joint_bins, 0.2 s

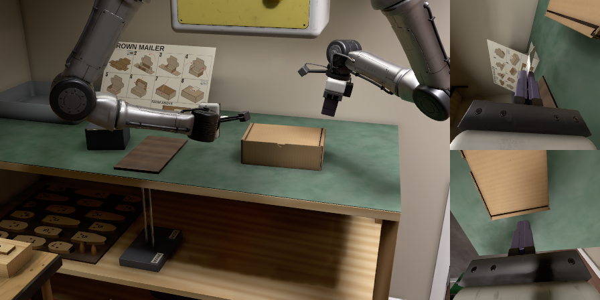R joints 18 31 -46 112 -138 93 139, 380 -136 992, -1 18 -98, 100 5 0, 0. L joints -23 32 -51 115 -83 -65 9, 264 177 983, 97 15 -21, -20 -3 -98, 0. Torso joints 741. Base. Camera -1067 -268 1468, 88 27 -39, 29 -96 -1

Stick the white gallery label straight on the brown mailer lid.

128 128 128 128 128 128 128 0 137 104 120 117 127 132 112 0 128 128 128 128
